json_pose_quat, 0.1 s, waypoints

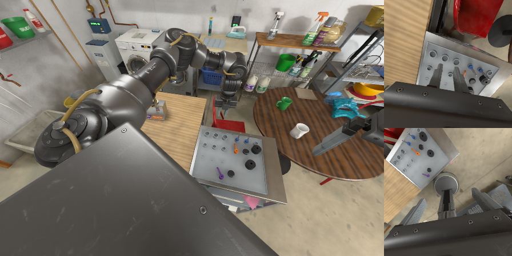R 367 -123 1359, 0 0 -100, 0 -100 0, 110. L 603 260 1046, -1 0 -100, 58 -82 -1, 26. Base. Head 42 53. Camera 106 50 1590, 45 40 -80, 66 -75 0
{"right": {"position": [0.367, -0.123, 1.359], "rotation": [0.001, 1.000, -0.001, 0.000], "gripper": 0.110}, "left": {"position": [0.603, 0.260, 1.046], "rotation": [0.003, -0.953, -0.303, 0.004], "gripper": 0.026}, "base": [0.000, 0.000, 0.000], "head": [0.726, 0.924]}

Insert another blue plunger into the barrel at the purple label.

{"right": {"rotation": [0.000, 1.000, -0.001, 0.000]}, "left": {"position": [0.632, 0.152, 1.016], "rotation": [0.006, -0.949, -0.315, 0.009]}, "head": [0.718, 0.924]}
